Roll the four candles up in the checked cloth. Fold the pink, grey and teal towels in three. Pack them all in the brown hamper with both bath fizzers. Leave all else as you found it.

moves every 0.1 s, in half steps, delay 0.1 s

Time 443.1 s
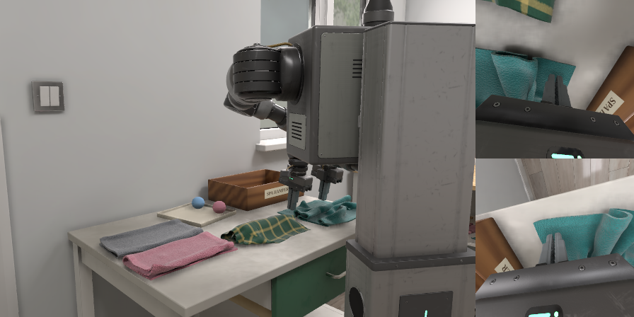C509 R580595621489599512569516429004e614557544 L546595589489599512432484571003e504497561

R499512497 L501512498
R498504499
R500502500
L500502500
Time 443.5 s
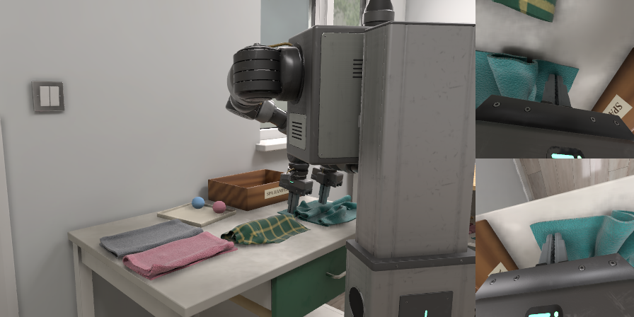C509 R580597621489599512569516429004e614558544 L547597589489599511432484571003e506499560

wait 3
R500502500
hold
R500504500
hold
hold
L499502502
R496504505 L496502505
R489504511 L489502511502498501500
R482504517 L482502517
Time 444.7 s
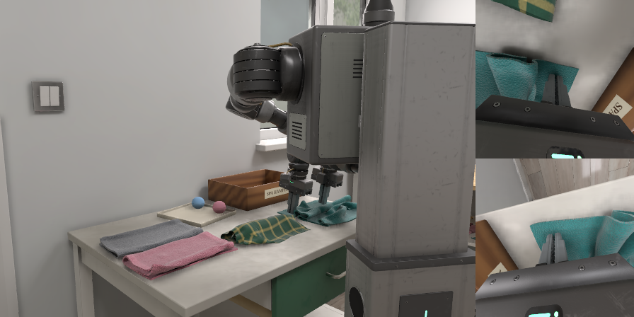C509 R580598621489599512569516429004e614557544 L547597589489599511432484571004e506499560

R478504523502500501500 L478502523501500503500
R477502525 L475502524501500503500
R477504525501500503500 L474504526
R477504525501500503500 L476504527502500501500
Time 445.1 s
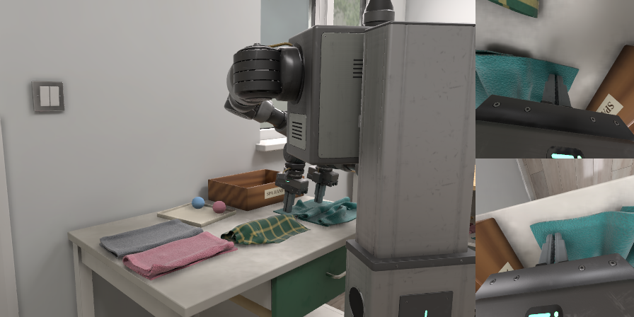C509 R576598625489599512569517429004e611554547 L543597593488599512431483571004e505499560

R475504524 L476502527504500501500
R474504526504500501500 L474502526
R475504524 L474504526501500503500
R477504525501500503500 L475504524501500503500
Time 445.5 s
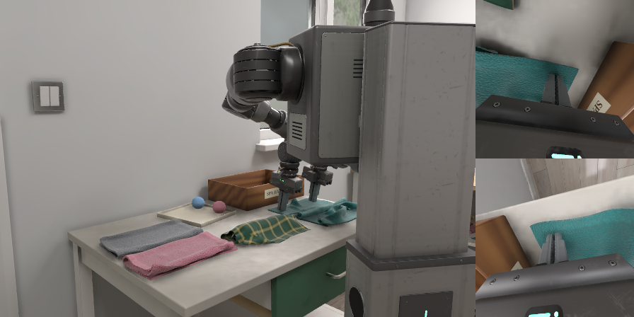C509 R571598630487598513568518429004e607549551 L538597598487598514431481570004e503499560

R477504525501500503500 L478504523
R480504522 L479504520504500501500
R485504516 L484504517
hold
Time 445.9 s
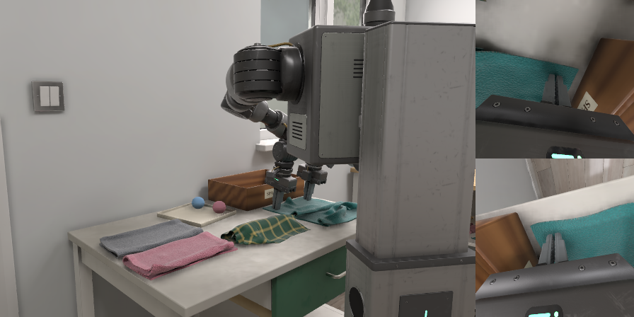C509 R567598635486598514568519430004e604542556 L534597602486598515432480570004e502499560

R497504503 L496504505
hold
hold
R497504503501500503500 L497504503
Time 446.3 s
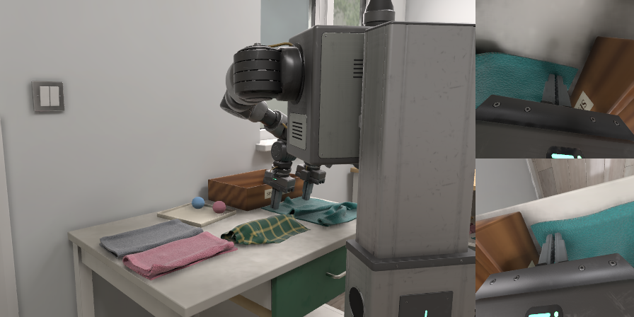C509 R566597636486598514568520430004e604541557 L533597603486598515432479570004e502499560

R491504507503500503500 L490504509501500503500
R486504514507500505500 L482502517504498506500
R482504517506500507500 L481504520506500507500
R482504517506500507500 L482504519504500506500
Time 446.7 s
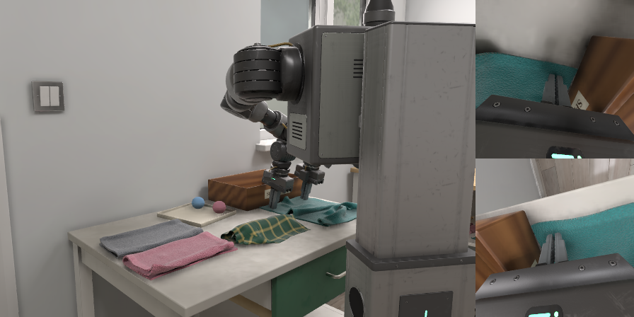C509 R564597637484597517568523430004e603540557 L531597605484597517432477569003e502499560

R489506511 L487504512
L493504506501500503500
hold
R499506502 L499504502
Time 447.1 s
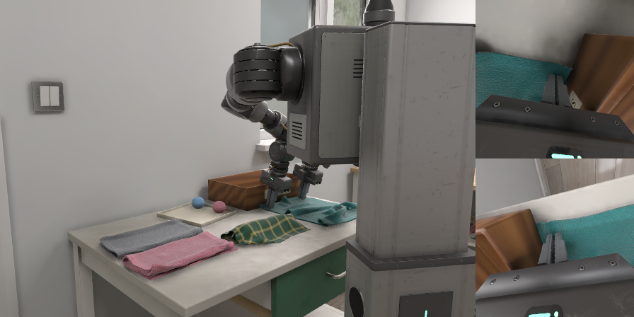C509 R563597639482597519567526431004e603539557 L529597607482597518433474569003e503499560

hold
R499500502 L499500502
R499490502 L500490500
R505478498 L503478497499500497500
R512468492497500497500 L510466491498500495500
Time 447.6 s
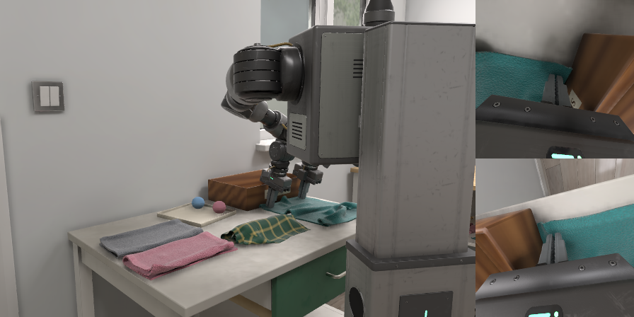C509 R563597639482597519567526431004e603539557 L529597607481597518433474569003e502498560

R517468485494500493500 L518466483496500494500
R516474481492500493500 L519476480492500493500
R513486484493500495500 L515488484
R507496492497500497500 L507494494497500497500
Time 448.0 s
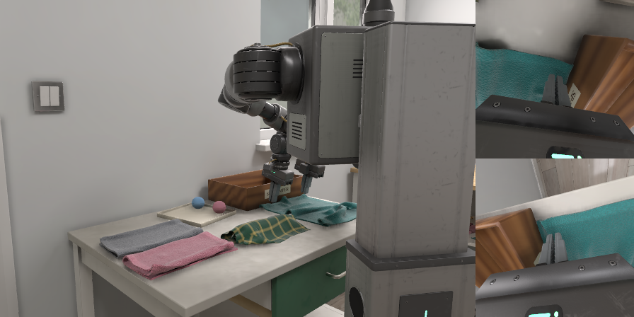C509 R565591636485598515568521430004e604541557 L531591604485598515432479570003e500494561

hold
hold
hold
R507498494498500499540 L507498492496500499540
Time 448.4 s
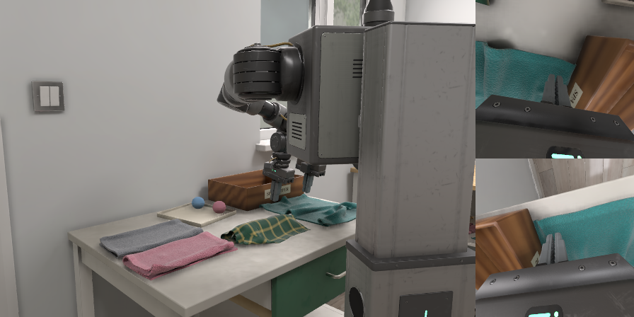C509 R566590635487598514568520430004e604541556 L532590603487598514432481570003e499494561

R514496486495500496540 L515496484495500496540
R523494475492500493540 L523496475494500493540
R527494470490500492534 L529496471492500493539
R531496467489500491500 L531498467489500491500
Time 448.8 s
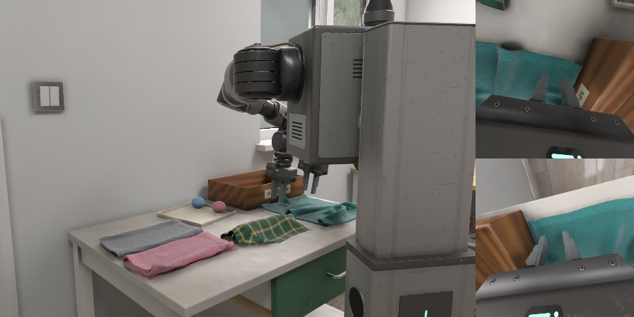C509 R570589632490599511569515429038e606543556 L536589600490599511431486571033e499494560

R530500469489500491500 L530500469489500491500
R529506471491500490500 L529506471491500490500
R526514472491500490500 L526514472491500490500
R521518476492500493500 L521516476492500493500e501510498
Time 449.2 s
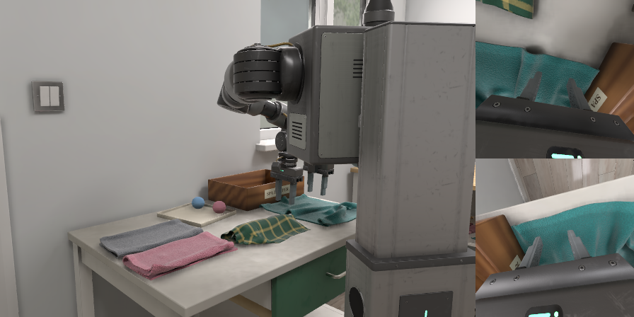C509 R576590626497600504569505428051e609547554 L542590593497600504431495572050e499495560

R515516484493500495500 L515514484493500495500e506506500
L509510493
R503504497
hold
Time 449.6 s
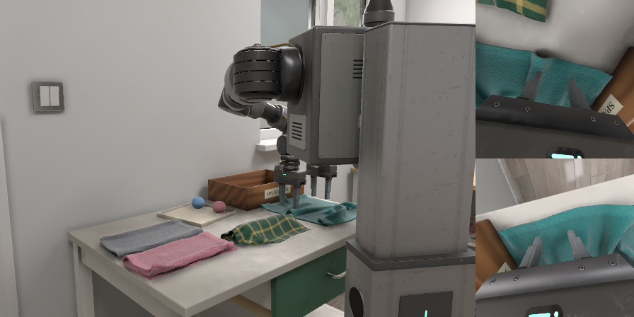C509 R578592623500600500569500428051e611549553 L545592591500600500430500572050e500497560

hold
hold
R501502503500500500497 L496502499500500500497
R502506505 L494506500
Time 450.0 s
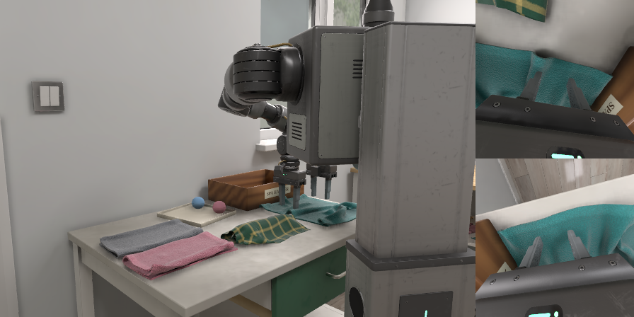C509 R578592623500600500569500428051e611549553 L545592591500600500430500572050e500497560

R502510505 L491510501
R500514504 L491514501
R500516504 L494516500
R499516502 L498518499
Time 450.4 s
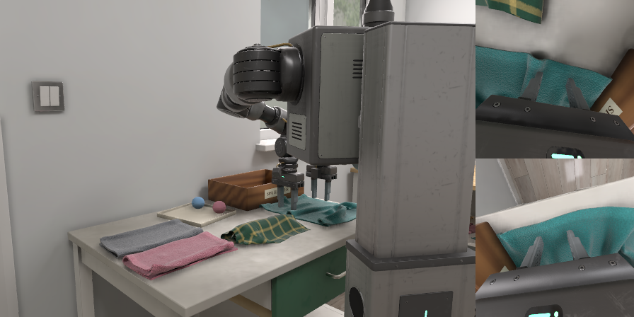C509 R579595624500600500569500428048e611548554 L543595591500600500430500572047e499498560

R500514500 L500514500
R501510498 L502510501
R501506498
L500502500
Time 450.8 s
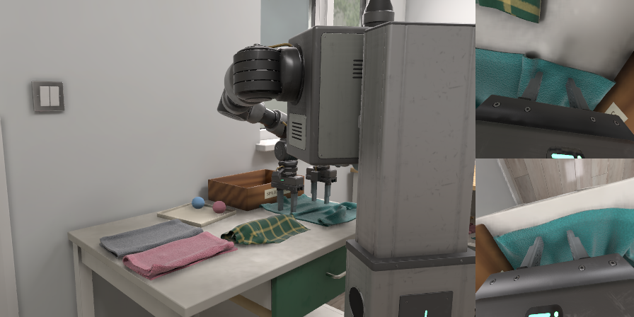C509 R579597624500600500569500428048e611548553 L543597591500600500430500572048e499500560

R500500500
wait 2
R500502500
R500504500 L501502498
R500506500 L500504500
R500506500 L500504500
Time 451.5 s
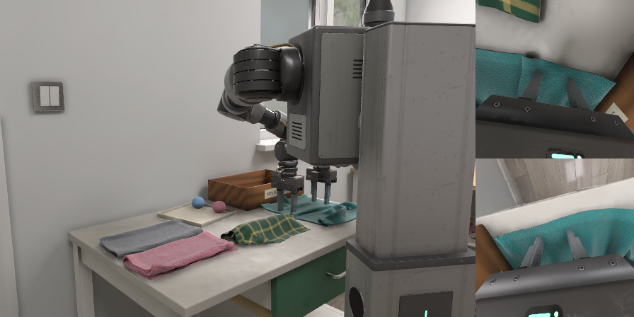C509 R579598624500600500569500428048e611548553 L543598591500600500430500572048e499501560

R500506500
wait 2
R500506500500500500497 L500504500500500500497
hold
R500508500
